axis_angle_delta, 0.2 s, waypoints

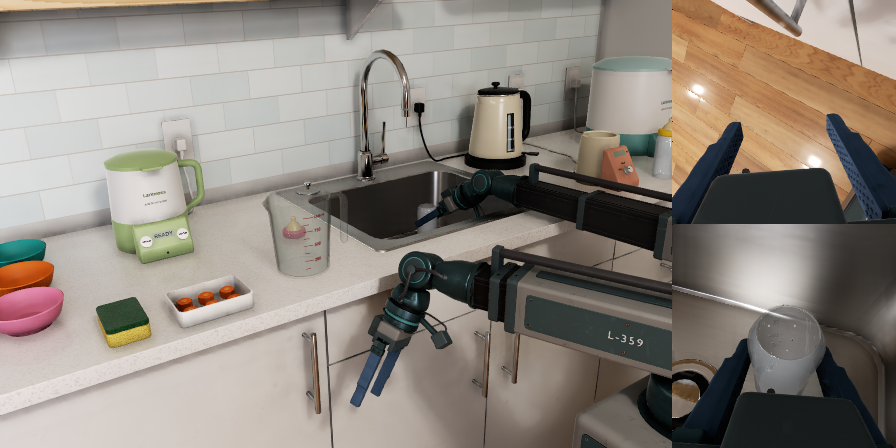R 933 -77 811, 78 17 -60, 21 -98 0, 54. L 456 438 744, 6 46 -89, 48 -79 -38, 75. Camera -271 901 1386, 81 -46 -35, -51 -86 -4

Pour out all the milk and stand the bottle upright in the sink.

right rotation: -0.23 0.97 -0.09 0.1; gripper: 4.7
left position: 0.0 0.0 0.0; rotation: 0.80 -0.41 -0.43 0.1
